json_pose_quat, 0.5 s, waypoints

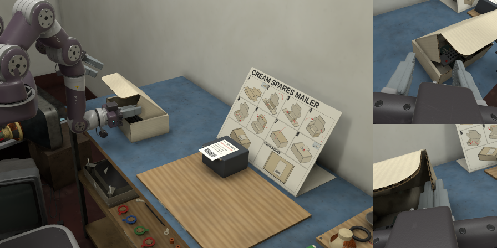R 489 -100 888, 100 -7 0, -7 -100 -7, 5. L 439 176 954, 71 -57 -42, -65 -76 -6, 62. Base. Camera -86 -1448 1673, 43 75 -50, 87 -50 1
{"right": {"position": [0.489, -0.100, 0.888], "rotation": [0.000, 0.705, -0.048, 0.708], "gripper": 0.005}, "left": {"position": [0.439, 0.176, 0.954], "rotation": [0.161, 0.785, -0.307, 0.514], "gripper": 0.062}, "base": [0.000, 0.000, 0.000]}

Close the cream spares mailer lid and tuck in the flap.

{"right": {"position": [0.489, -0.101, 0.888], "rotation": [-0.001, 0.705, -0.049, 0.707], "gripper": 0.000}, "left": {"position": [0.468, 0.112, 1.007], "rotation": [0.187, 0.754, -0.568, 0.270], "gripper": 0.064}}
